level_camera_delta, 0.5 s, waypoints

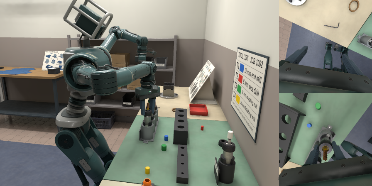R 39 375 996, 0 100 0, -85 0 -52, 41. L 17 281 1491, 0 100 0, 3 0 -100, 110. Base. Camera 512, 0 27 96, 100 0 0

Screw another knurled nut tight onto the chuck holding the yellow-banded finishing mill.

R500501501500576500490 L500500500 B500500500
